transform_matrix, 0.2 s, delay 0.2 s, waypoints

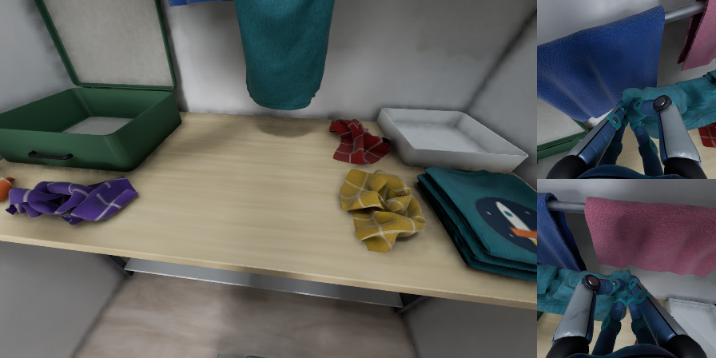R 701 -87 1302, 91 9 -42, -21 -75 -62, 5, tips 0 -13 119, 11 0 129, 0 6 128, -1 0 126. L 710 156 1301, 89 -15 -42, 8 -87 49, 3, tips 0 13 118, 5 0 127, 0 -4 127, -5 0 122. Base. Head 5 42. Camera 160 7 1145, 74 7 -67, 9 -100 0
right matrix: 0.367 -0.214 0.905 0.701 -0.651 -0.754 0.085 -0.087 0.665 -0.621 -0.416 1.302; gripper: 0.005; thumb: 0.000 -0.013 0.119; index: 0.011 0.000 0.129; middle: 0.000 0.006 0.128; ring: -0.001 0.000 0.126
left matrix: 0.442 0.083 0.893 0.710 0.471 -0.869 -0.153 0.156 0.763 0.488 -0.423 1.301; gripper: 0.003; thumb: 0.000 0.013 0.118; index: 0.005 0.000 0.127; middle: 0.000 -0.004 0.127; ring: -0.005 0.000 0.122
base: 0.000 0.000 0.000
head: 0.089 0.732

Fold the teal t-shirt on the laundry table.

right matrix: 0.365 -0.215 0.906 0.744 -0.651 -0.754 0.083 -0.090 0.666 -0.621 -0.415 1.249; gripper: 0.000; thumb: 0.000 0.004 0.107; index: -0.042 0.000 0.083; middle: 0.000 -0.043 0.082; ring: 0.041 0.000 0.085
left matrix: 0.447 0.070 0.892 0.753 0.465 -0.870 -0.165 0.161 0.764 0.489 -0.422 1.247; gripper: 0.000; thumb: 0.000 -0.002 0.108; index: -0.042 0.000 0.084; middle: 0.000 0.043 0.084; ring: 0.030 0.000 0.088
base: 0.000 0.000 0.001
head: 0.088 0.730
